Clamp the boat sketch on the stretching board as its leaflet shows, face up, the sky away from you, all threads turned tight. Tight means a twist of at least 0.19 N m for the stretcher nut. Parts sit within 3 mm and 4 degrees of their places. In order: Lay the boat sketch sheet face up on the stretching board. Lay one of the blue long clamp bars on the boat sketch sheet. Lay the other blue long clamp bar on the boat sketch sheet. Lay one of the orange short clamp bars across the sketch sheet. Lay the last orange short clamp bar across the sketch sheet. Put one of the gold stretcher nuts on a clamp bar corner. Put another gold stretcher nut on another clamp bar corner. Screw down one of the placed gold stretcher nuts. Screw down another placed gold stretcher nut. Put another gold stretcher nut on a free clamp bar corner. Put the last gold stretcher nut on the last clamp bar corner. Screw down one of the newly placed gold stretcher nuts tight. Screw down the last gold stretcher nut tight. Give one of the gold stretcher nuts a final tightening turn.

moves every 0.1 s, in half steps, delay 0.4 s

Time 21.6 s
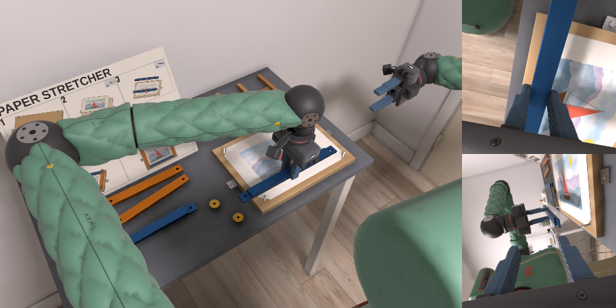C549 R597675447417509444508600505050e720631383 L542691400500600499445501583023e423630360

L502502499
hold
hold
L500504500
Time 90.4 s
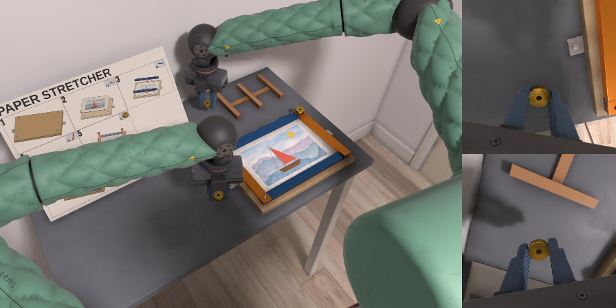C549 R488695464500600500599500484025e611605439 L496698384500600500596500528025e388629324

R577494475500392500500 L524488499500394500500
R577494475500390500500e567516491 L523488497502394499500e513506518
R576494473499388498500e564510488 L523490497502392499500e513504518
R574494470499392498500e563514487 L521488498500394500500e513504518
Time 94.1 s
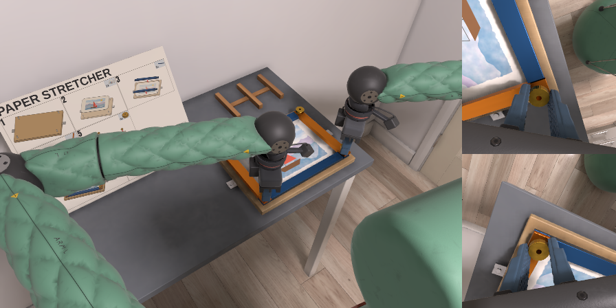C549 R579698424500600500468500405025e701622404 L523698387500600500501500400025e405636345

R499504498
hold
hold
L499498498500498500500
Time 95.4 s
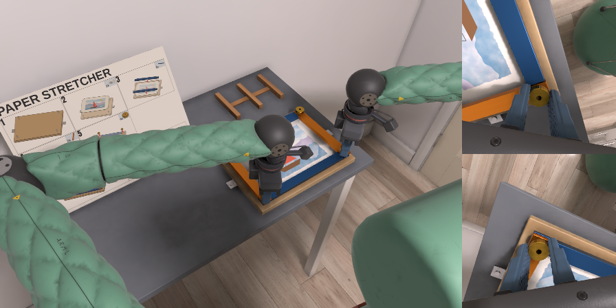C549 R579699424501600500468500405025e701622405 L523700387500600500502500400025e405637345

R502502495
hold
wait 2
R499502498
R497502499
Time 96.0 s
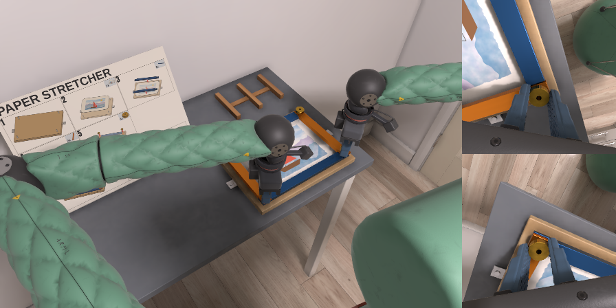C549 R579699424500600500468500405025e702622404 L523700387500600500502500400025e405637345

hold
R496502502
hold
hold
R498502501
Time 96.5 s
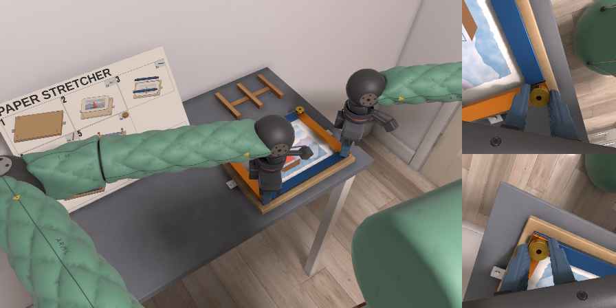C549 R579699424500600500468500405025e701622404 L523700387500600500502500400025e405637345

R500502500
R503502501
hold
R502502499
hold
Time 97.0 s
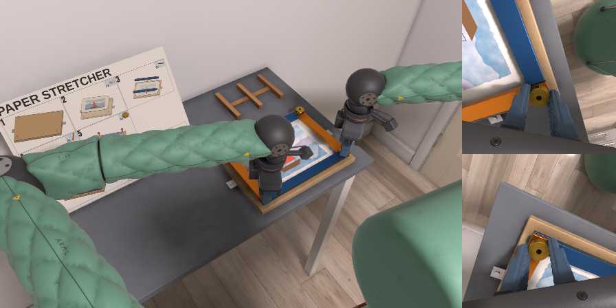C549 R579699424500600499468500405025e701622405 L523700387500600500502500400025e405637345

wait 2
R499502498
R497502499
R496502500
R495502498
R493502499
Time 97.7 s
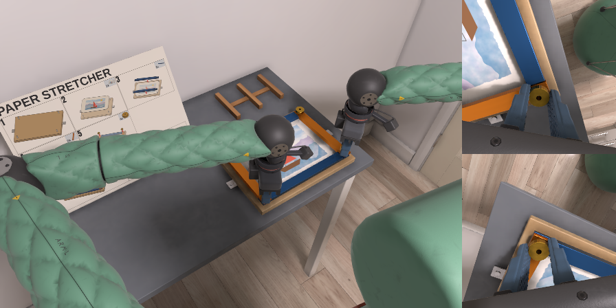C549 R579699424500600500468500405025e702622404 L523700387500600500502500400025e405637345

R493502499
R490502498
hold
hold
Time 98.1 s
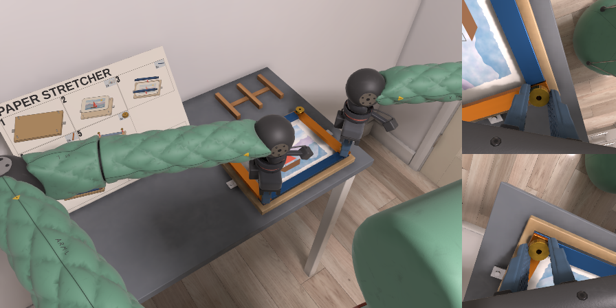C549 R579699424501600500468500405025e701622405 L523700387500600500502500400025e405637345

R494502496
hold
R495502494
hold
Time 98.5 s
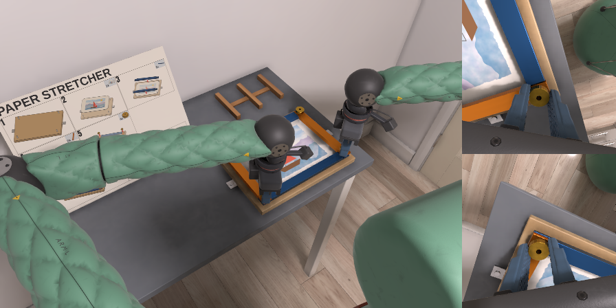C549 R579699424501600500468501405025e700622405 L523700387500600500502500400025e405637345

R496502493
R496502491
R497502490
hold
R497502490
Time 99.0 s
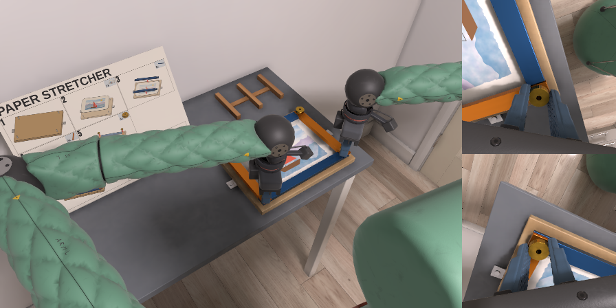C549 R579699424501600501468501405025e701622405 L523700387500600500502500400025e405637345

R497502490498498501500
hold
hold
R500502491
hold
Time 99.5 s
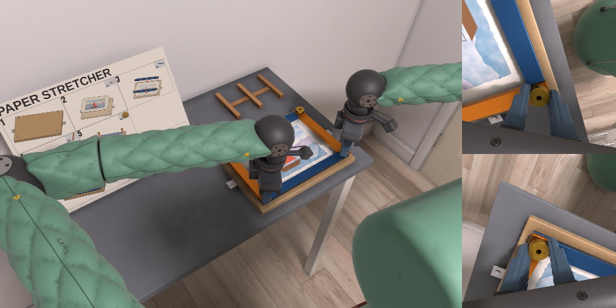C549 R579699424500600501468501405025e701622405 L523700387500600500502500400025e405637345

R501502493
R502502495
R504502494
R504502496
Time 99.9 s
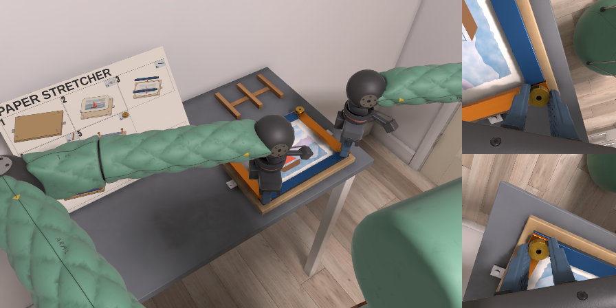C549 R579699424500600501469501405025e701623404 L523700387500600500502500400025e405637345

hold
R507502496
hold
hold
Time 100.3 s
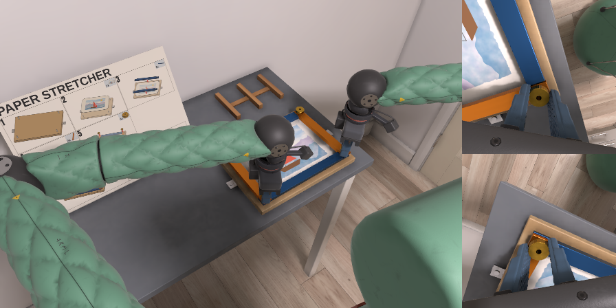C549 R579699424499600501469501405025e702623404 L523700387500600500502500400025e405637345

R504502498
hold
R502502499
R503502501
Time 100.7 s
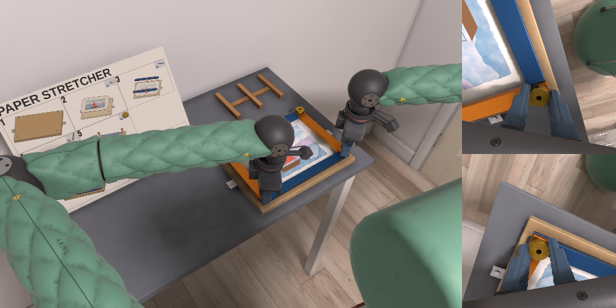C549 R579699424499600501469500405025e702623403 L523700387500600501502501400025e405637345

R501502502
R500502504
hold
R500502504
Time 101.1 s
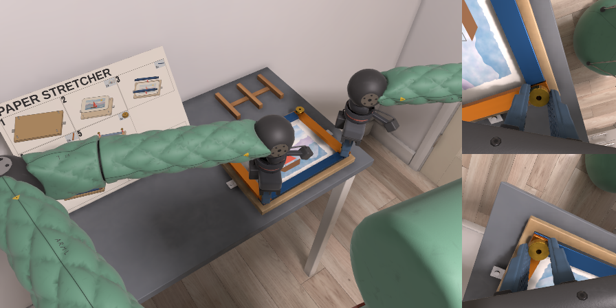C549 R579699424499600500469500405025e702623404 L523700387500600501502501400025e405637345

hold
hold
R498502501 L500496496500546500500
R498502496503506501500e494494505 L500496496500592500500
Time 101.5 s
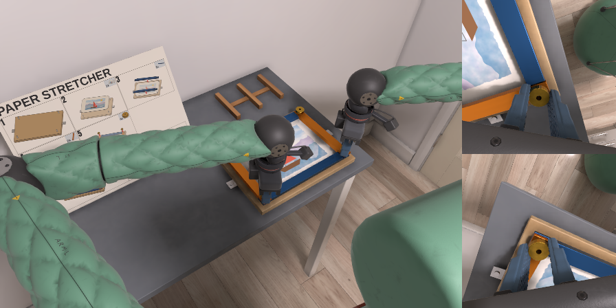C549 R579699424500600499469499405025e702623404 L523700387500600501502501400025e405637345

R498502496503542501500e496494504 L498496496498608501500
R498502496502586499500 L498496496500612500500
R500502496500608500500 L499496498500612500500e501492502
R498502496500612500500 L499496498500612500500
R500502496500614500500 L499496498500612500500
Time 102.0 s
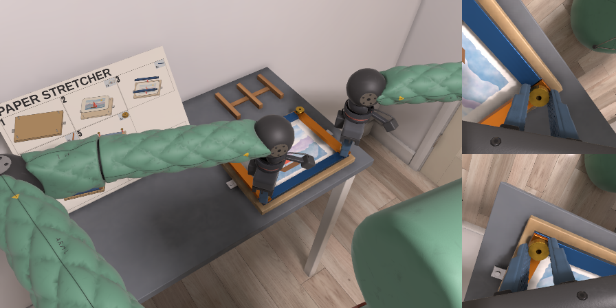C549 R579699424500600500458500409025e702622404 L523700387500600500451500413025e405635345

R500502496500614500500 L499496498500610500500e502488504
R498502496501614502500e493504504 L499496498500610500500
R498502496501612502500 L499496498501608502500
R498502496500612500500 L499496498502610499500e502492504
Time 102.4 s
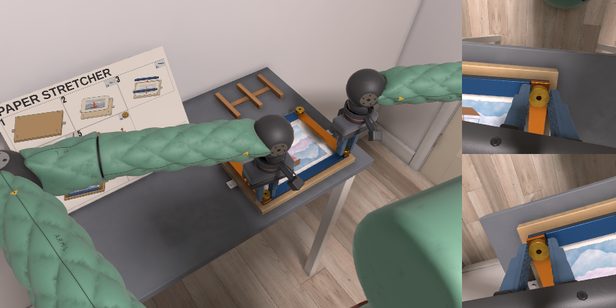C549 R579699424500600500409501458025e701622405 L523700387500600500406500467025e405634345

R498502496498612501500 L501496497502610499500
R498502496501612502500 L499496498502610499500
R498502496501612502500e499502503 L501496497500608500500
R498502496501596502500 L501496497500610500500
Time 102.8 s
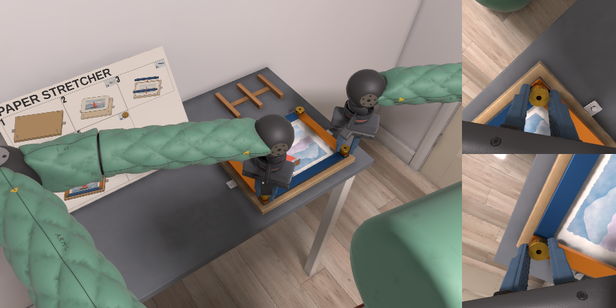C549 R579699425501600501413500549025e701623405 L523700387500600500417500555025e405631345

R498502496501554502500 L501496497500612500500e502492504
R498502496501518502500e493504504 L501496497500612500500
L501496497500612500500e498494501
R498502496500500500500 L500496496499610498500
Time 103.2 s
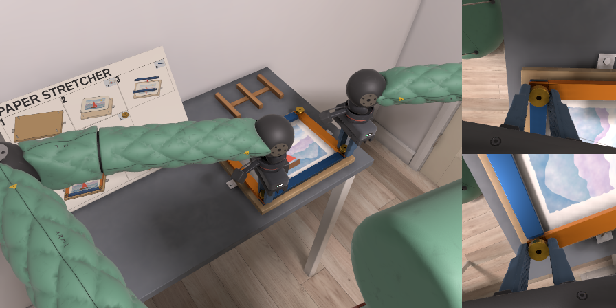C549 R579699424501600500472500596025e701623404 L523700387500600500482500598025e406629346

L500496496500610500500
L500496496500612500500e498494501
L500496496499610498500
L500496496500610500500
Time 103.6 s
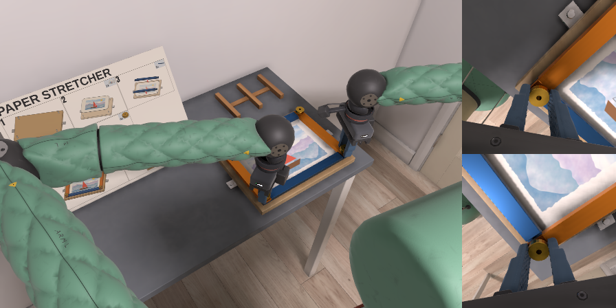C549 R579699424500600500480500598025e702623404 L523700387500600500560500580025e406627346

L500496496500608500500e501494502
L500496496500610500500
L500496496500610500500
L500494496500608500500
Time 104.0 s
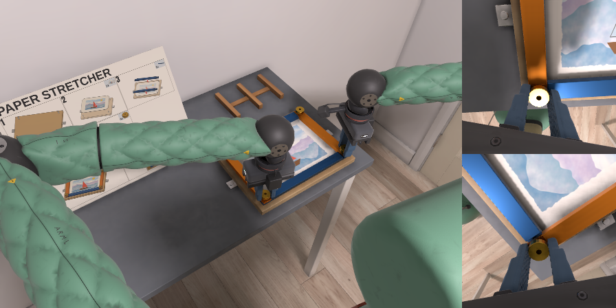C549 R579699424500600500480500598025e701622404 L523700387500600500600500510025e406626346

L498494496500576500500
L498494496500534500500
hold
hold
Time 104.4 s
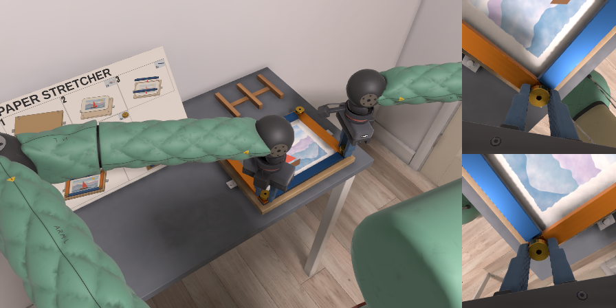C549 R579699424500600500480500598025e701622404 L523700387500600500576500435025e406624346

R498502496500544500500 L498496496500500500510
R498502496500590500500
R498502496501606502500
R498502496501610502500 L498496496500496500500
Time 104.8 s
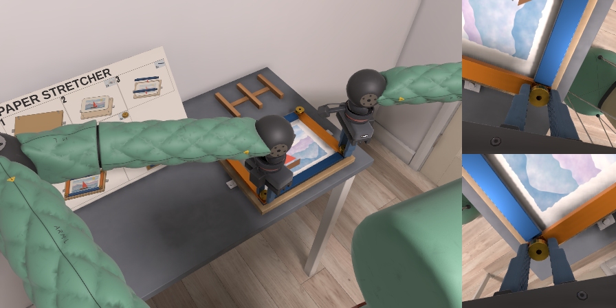C549 R579699424500600500480500598025e701622404 L523700387500600500565500424025e406624346

R498502496501610502500e494502505 L499496498500462500500e506498504
R496502497500610500500 L499496498500418500500
R499502498500610500500 L499498498500394500500
R499502498500608500500e492502506 L499500498500392500500
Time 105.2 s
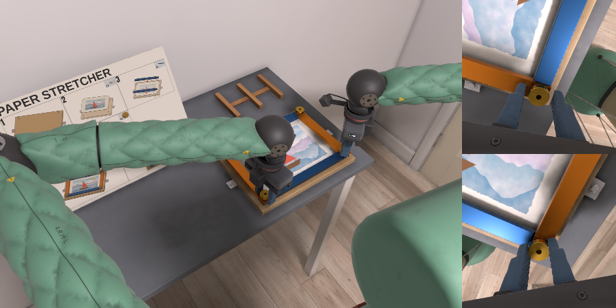C549 R579699424500600500549500587025e702624404 L523700387500600500565500424035e406624346

R498502496501608502500 L499498498500392500500
R498502496501608502500 L501496497500390500500e498510501
R498502496500606500500e496502506 L501498497500392500500
R499502498500608500500 L501498497500390500500
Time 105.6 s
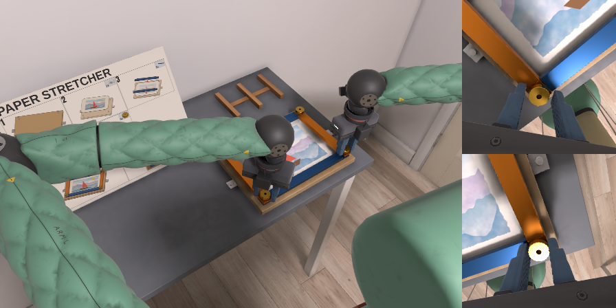C549 R579699424500600500597500525025e702624404 L523700387500600500599500483035e406625346

R499502498500610500500 L499496498502388499500
R498502496501610502500e497500504 L498500496502388499500
R498502496501592502510 L499498498499390498500
R499502498500550500500 L499498498499392498500e500510500
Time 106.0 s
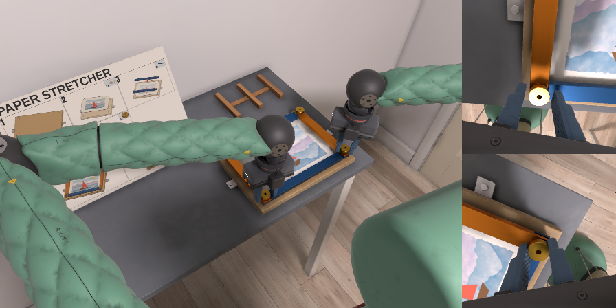C549 R579699424500600501586500448024e701624404 L523700387500600500580500560035e406625346

L499496498500390500500
R498500496 L501496497500392500500
R498498496501488502500 L501498497500390500500
R498498496500450500500 L498498496500388500500
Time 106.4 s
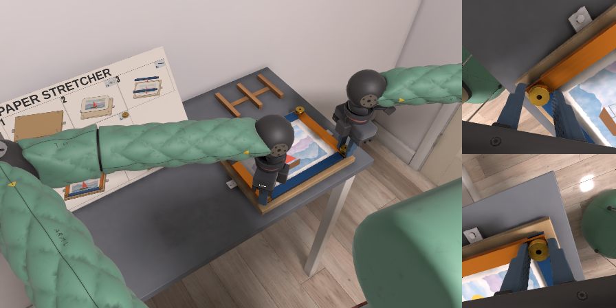C549 R579700424500600500538500408032e702624404 L523700387500600500509500600035e405628345

R499500498500410500500e494498505 L498498496500390500500e501510502
R498498496500392500500 L499498498500392500500
R498500496500388500500 L501496497500392500500
R498500496500388500500e494498505 L501496497500390500500
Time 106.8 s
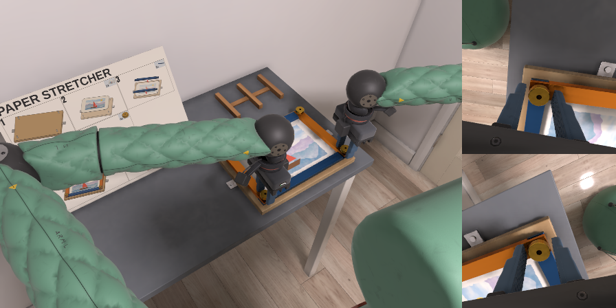C549 R579700424500600501552500414034e702624404 L523700387500600500434500575035e405630345

R498500496500392500500 L499498498500392500500
R497500495500390500500 L499498498500392500500e504512503
R497500495499390498500 L498498496500390500500
R499498494499390498500 L500498496500390500500
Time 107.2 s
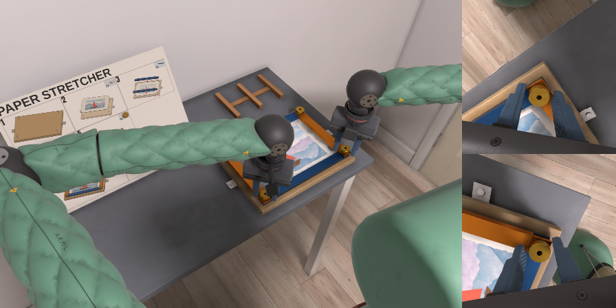C549 R579700425500600501598500478035e702624404 L523700387500600500400500503035e405632345

R501496497500390500500e496496504 L501498497500390500500e502512504
R499496498500390500500 L501498497500390500500
R499496498500390500500 L499496498500390500500
R498498496500388500500e494498505 L499498498500414500466
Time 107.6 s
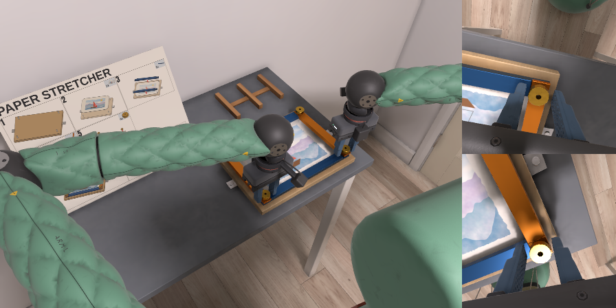C549 R579700424500600500583499556034e701624405 L523700387501600500429500430035e405635345

R496496496498390501500 L499498498500458500500
R490496494498388501500 L498498496
R484496490499386503500e493498508
R479496484497382504500e493496508 L496498497500518500500
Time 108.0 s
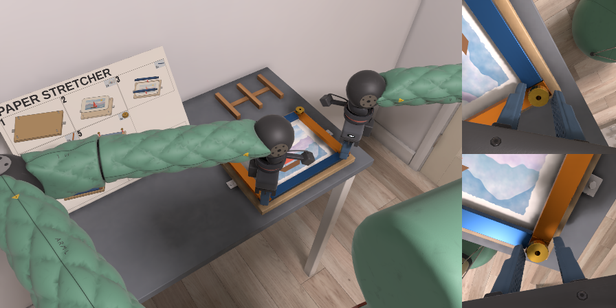C549 R580700425501600501517499599041e702623404 L523700387500600500496500400035e405637345

R475496477494382505500e490500507 L496498497500560500500
R496494496500500500500e498502501 L496496496500500500500 B500500500
R495494489501526502500
R497500495
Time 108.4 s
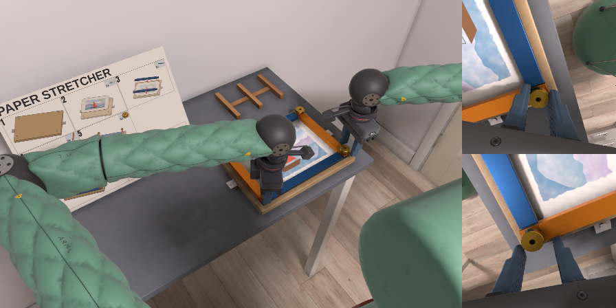C549 R583700428504600503442499581036e702622404 L524700387500600500496500400024e404637344

hold
hold
R502498499498500501500
R502498499500500500507 L495496494499502503518
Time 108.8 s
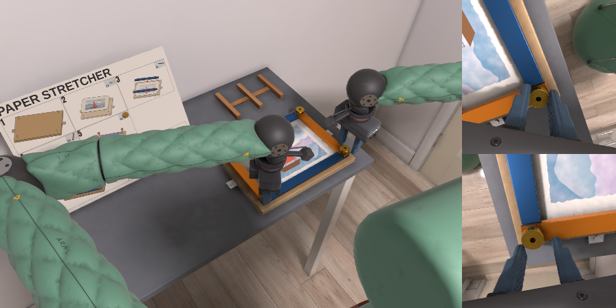C549 R582700428505600505436499577034e701622404 L524700387502600501497501400024e404638344

R501498497500500500500
R499498494498500501500
R496498491496500502500
R489498487495500503500
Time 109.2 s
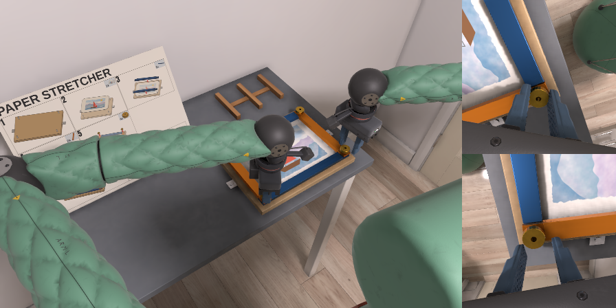C549 R583700428504600504436499576034e703623403 L524700387501600501497501400023e405637345

R486500485496500504500
R486500485496500506500 L496498497499500503500
R489500487496500504500
R493500490 L498496496499500503500
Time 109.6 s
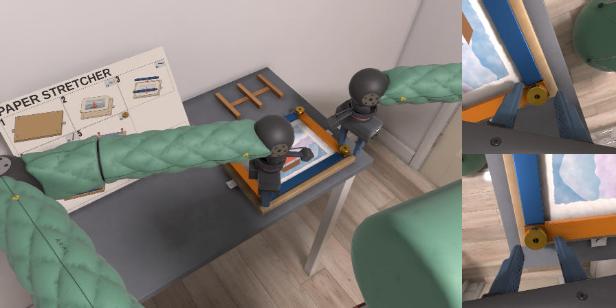C549 R582700426503600502436500576041e703623403 L523700386500600500496500400041e405637345

hold
R498500496 L499498498
hold
R496500497500470500500 L500498500501496497500
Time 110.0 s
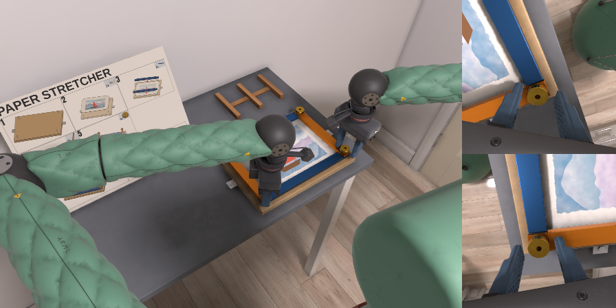C549 R580700425500600500436500577041e702623404 L523700386498600499496499400041e405636345

R494500496500424500500 L500498500501492497460
R493502495500396500500e486498512 L500498500501492497500
R495502494500390500500e491494509 L500498500
R496502493500390500500e495496507 L499498498
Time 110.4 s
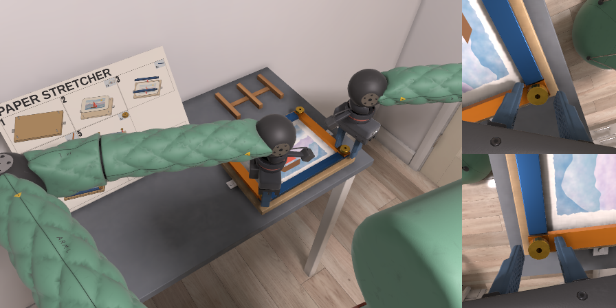C549 R580700425500600499434500575041e702623404 L523700386498600499497499400041e405636346

R498502492498390501500e492498506
R501502493497392499500e492500506
R501498497500392500500
R497494499500390500500
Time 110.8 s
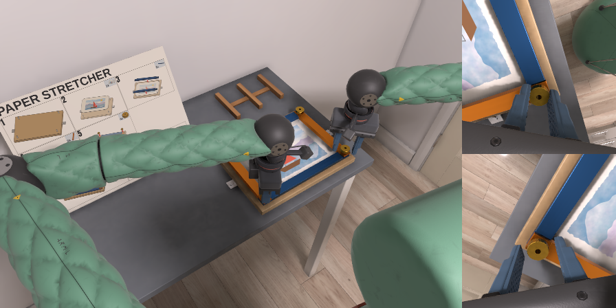C549 R579700425500600501400500500041e702622404 L523700387500600500501500400023e405637345

R499496498500392500500e495494507
R499496498500404500460
R499496498500444500500
hold
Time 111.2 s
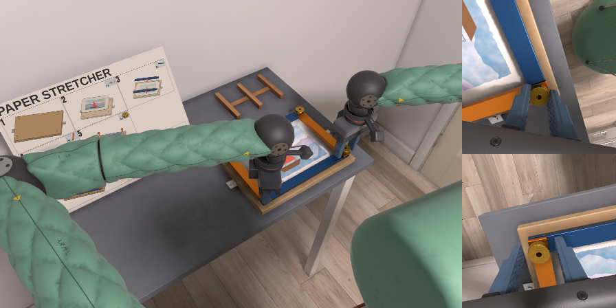C549 R579700424499600500424499435041e702623404 L523700387500600500501500400023e405637345

R497498495500498500500
hold
hold
hold
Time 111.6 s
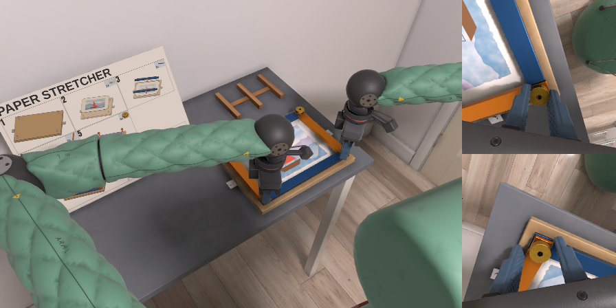C549 R579700425500600499467500405038e701622405 L523700387500600500501500400023e405637345

hold
hold
hold
R496498496501496502512
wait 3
R501496497500506500500
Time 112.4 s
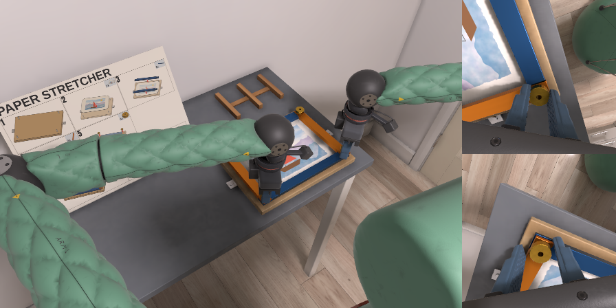C549 R579700425500600500467500406038e701622405 L523700387500600500501500400023e405637345

R501490497500528500500
R499488498500554500500
R496490502500578500500e492496506
R492494511500582500494e486494512
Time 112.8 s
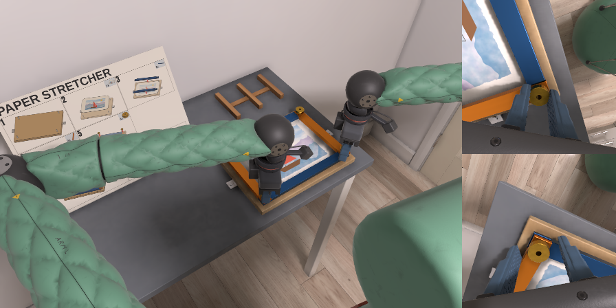C549 R579700424500600500467500406050e701622405 L523700387500600500501500400023e405637345

R482498522500558500500
R477504530500528500492
R477510530500510500500
R483512524
